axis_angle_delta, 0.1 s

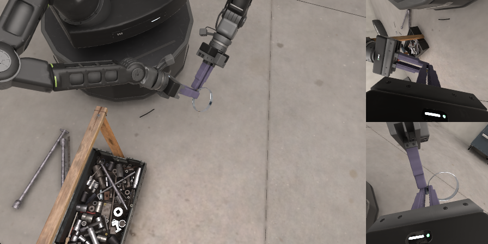R 447 58 260, 35 71 -61, 87 0 50, 13. L 431 81 268, 35 -70 -62, 26 71 -66, 7. Camera 794 -324 1178, -27 29 -92, 54 84 11

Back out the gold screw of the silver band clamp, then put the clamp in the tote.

right position: 0.0 0.0 0.0; rotation: 0.41 -0.19 0.89 0.1; gripper: 0.0
left position: 0.0 -0.2 0.2; rotation: -0.37 0.70 0.62 21.9; gripper: 0.0
